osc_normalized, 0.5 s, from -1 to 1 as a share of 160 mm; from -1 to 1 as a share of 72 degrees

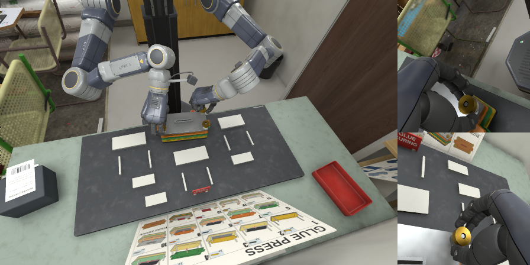R 492 -86 104, 0 0 -100, 89 -45 0, 23, tips 14 28 124, 23 65 126, 6 65 125, -10 43 56, -22 42 51. L 439 78 105, 0 -1 -100, 60 80 0, 23, tips 15 -26 124, 25 -63 126, 8 -64 126, -10 -43 56, -22 -42 51. Base. Camera 870 -79 654, -51 18 -84, 25 97 5

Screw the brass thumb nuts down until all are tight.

[0.000, 0.000, 0.000, 0.000, 0.000, 0.000, 0.27, 0.003, -0.041, 0.001, 0.000, 0.033, 0.001, 0.006, 0.041, 0.001, 0.001, -0.014, 0.049, -0.002, -0.007, 0.026, 0.005, 0.004, 0.002, 0.000, 0.000, 0.000, 0.27, 0.001, 0.023, 0.001, -0.003, -0.058, 0.002, -0.008, -0.045, 0.001, 0.003, 0.014, 0.049, 0.002, 0.011, 0.039, 0.000, 0.000, 0.000]
